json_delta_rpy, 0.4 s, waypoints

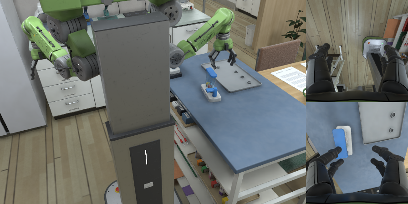R 116 -530 188, 3 -10 -99, -16 -98 9, 73, tips 18 -45 146, 18 45 147, -18 45 146, -18 -45 146. L 390 358 187, 0 0 -100, 0 -100 0, 126, tips 18 74 147, 18 -74 147, -18 -74 147, -18 74 147. Base. Camera -940 191 841, 77 -24 -59, -32 -95 -4

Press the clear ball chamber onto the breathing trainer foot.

{"right": {"position": {"x": -30.1, "y": -56.7, "z": 28.6}, "rotation": {"roll": -6.2, "pitch": -1.4, "yaw": 0.1}, "grip": 0.59, "thumb": {"thumb_x": 0.0, "thumb_y": 0.5, "thumb_z": 0.0}, "index": {"index_x": 0.0, "index_y": 0.6, "index_z": 0.0}, "middle": {"middle_x": 0.0, "middle_y": 0.6, "middle_z": 0.0}, "ring": {"ring_x": 0.0, "ring_y": -0.7, "ring_z": -0.1}}, "left": {"position": {"x": -0.1, "y": -0.9, "z": 0.3}, "rotation": {"roll": 0.1, "pitch": 0.0, "yaw": 0.0}}, "base": {"forward": 0.1, "left": 0.0, "turn_left": 0.0}}
